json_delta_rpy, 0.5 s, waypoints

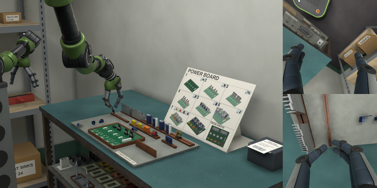R 599 43 65, 0 0 -100, -97 26 0, 13, tips 0 -15 146, 12 14 147, -12 15 147. L 324 412 175, 0 0 -100, -35 94 0, 126, tips 0 75 145, 12 -74 147, -12 -74 147. Base. Camera -685 -1255 654, 73 63 -28, 65 -76 0

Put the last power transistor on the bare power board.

{"right": {"position": {"x": -0.1, "y": -0.3, "z": -22.5}, "rotation": {"roll": -0.1, "pitch": -0.6, "yaw": 0.4}, "thumb": {"thumb_x": 0.0, "thumb_y": -0.1, "thumb_z": 0.0}, "index": {"index_x": 0.0, "index_y": 0.6, "index_z": 0.0}, "middle": {"middle_x": 0.0, "middle_y": -0.8, "middle_z": -0.1}}, "left": {"position": {"x": 0.3, "y": 0.2, "z": -0.1}}}
